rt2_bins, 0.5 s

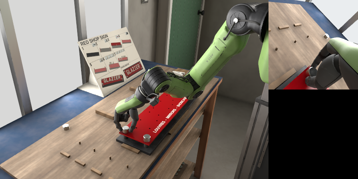R 440 -332 67, 0 0 -100, 70 -72 0, 11, tips 16 30 124, 16 66 125, 7 45 69, -10 42 62. Base. Camera 834 242 579, -53 -71 -45, -80 59 1

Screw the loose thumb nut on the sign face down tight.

0 128 128 128 128 128 128 236 114 131 128 140 125 128 128 128 128 128 128 128 128 128 128
